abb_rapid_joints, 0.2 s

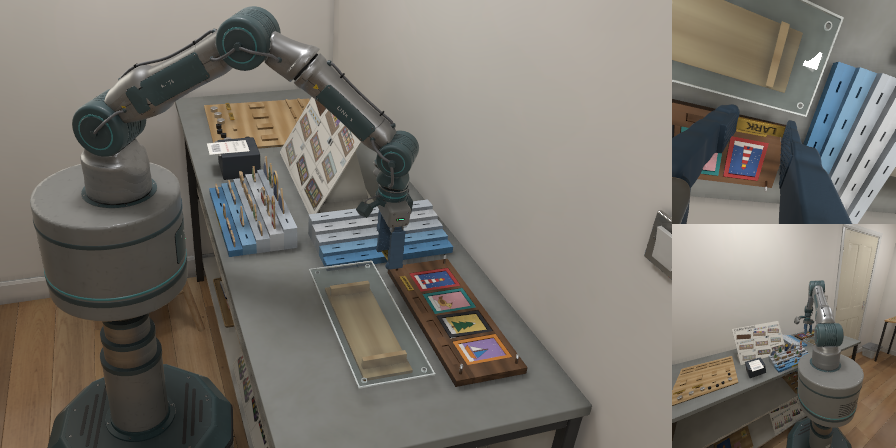R joints 23 50 78 6 55 -34, 632 -230 96, -2 11 -99, -13 99 11, 55. Torso joints 194. Base. Camera 309 -1542 974, 13 84 -52, 99 -14 3
MoveAbsJ [23.0,50.5,78.2,6.3,54.8,-34.4], vmax, fine, tool0;
g_MoveTo 54.9;
Set_torso [194.5];
Set_base [0.0,0.0,0.0];

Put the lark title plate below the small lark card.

MoveAbsJ [25.6,58.4,63.9,4.9,60.6,-36.3], vmax, fine, tool0;
g_MoveTo 52.1;
